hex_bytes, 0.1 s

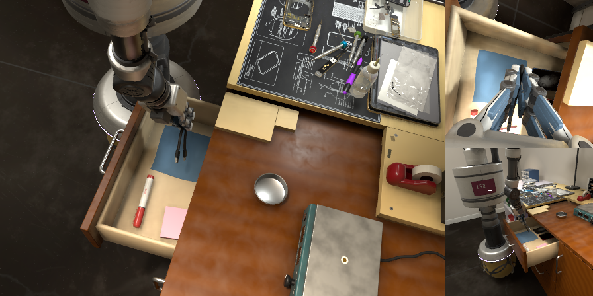R -13 832 518, 36 91 20, 92 -31 -24, 6. Camera 1523, 8 88 47, 100 -9 0

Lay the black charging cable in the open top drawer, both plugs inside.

7E37D38C3800800800FFF
